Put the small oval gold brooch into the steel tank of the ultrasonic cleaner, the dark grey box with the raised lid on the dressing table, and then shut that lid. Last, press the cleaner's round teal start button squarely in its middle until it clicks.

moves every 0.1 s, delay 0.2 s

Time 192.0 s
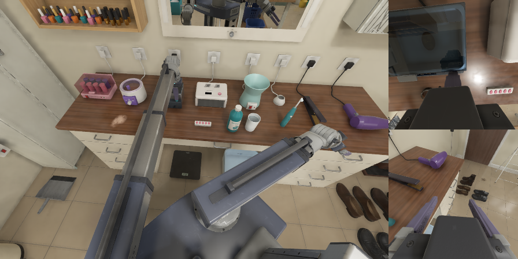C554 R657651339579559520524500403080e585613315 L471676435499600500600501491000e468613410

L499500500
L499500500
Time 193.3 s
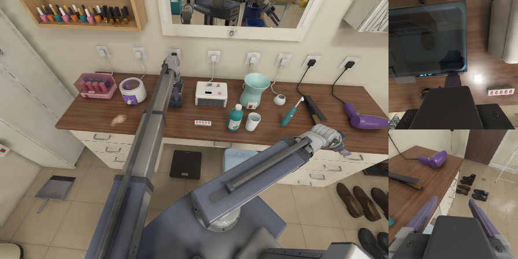C554 R657651339578559520524500403080e585614315 L471676435500600500600500491000e468614410

R499489500e500491500 L499490500e500491501
R499481500e500483500 L499482500e500483501
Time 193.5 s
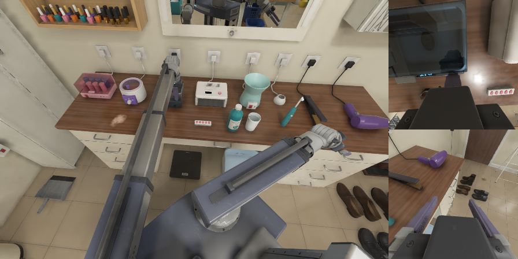C554 R657651339578559520524500403080e585614315 L471676435500600500600500491000e468614410

R499474499e499478500 L499474499e500478501
R499472499e499476500 L499472499e500476501
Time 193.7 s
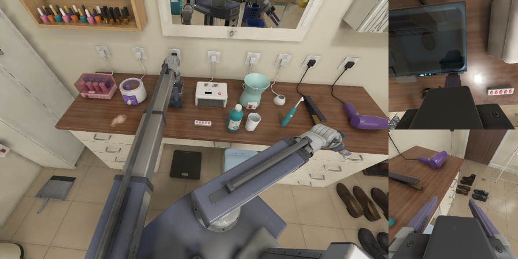C554 R657651339579559520524500403080e585613315 L471676435500600500600500491000e468613410

R499475499e501476500 L500475499e500476501
R499482500e501483500 L500482500e500483501
